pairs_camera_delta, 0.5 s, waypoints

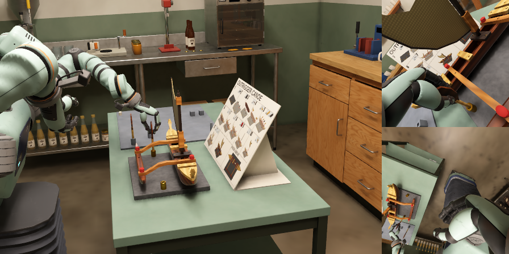R -249 -34 895, 16 -18 97, -22 95 21, 20, tips 13 23 105, 20 56 106, 5 56 105. L -144 14 1552, 9 94 34, -99 10 -3, 1, tips 13 -33 104, 20 -48 105, 5 -46 105. Base. Camera 626, -5 -95 -32

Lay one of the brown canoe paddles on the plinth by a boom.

R: position x=+0 y=+0 z=+0 grip=-1 thumb thumb_x=+0 thumb_y=+1 thumb_z=+0 index index_x=+0 index_y=+0 index_z=+0 middle middle_x=+0 middle_y=+0 middle_z=+1 | L: position x=+0 y=+4 z=+2 grip=-1 thumb thumb_x=+0 thumb_y=-3 thumb_z=-1 index index_x=+0 index_y=+2 index_z=+0 middle middle_x=+0 middle_y=+2 middle_z=-1 | base forward=+0 left=+0 turn_left=+0.0
